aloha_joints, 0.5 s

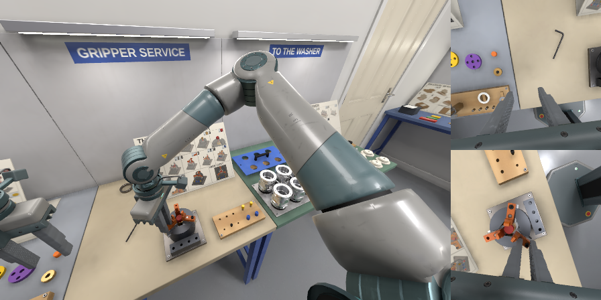R joints 114 8 -115 116 -76 61 38, 458 33 107, 0 0 -100, -87 49 0, 16. L joints 104 61 -96 130 -81 90 -111, 460 296 161, 0 0 -100, 0 -100 0, 54. Torso joints 664. Base. Camera 136 -34 588, 75 -34 -57, -41 -91 0
[1.809, 1.057, -1.667, 2.261, -1.412, 1.579, -1.940, 0.42, 1.994, 0.137, -2.015, 2.018, -1.322, 1.066, 0.664, 0.12, 0.664, 0.000, 0.000, 0.000]

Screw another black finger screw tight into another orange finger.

[1.807, 1.057, -1.668, 2.261, -1.415, 1.578, -1.940, 0.42, 1.901, 0.173, -1.916, 2.018, -1.389, 1.183, -0.592, 0.12, 0.665, 0.000, 0.000, 0.000]
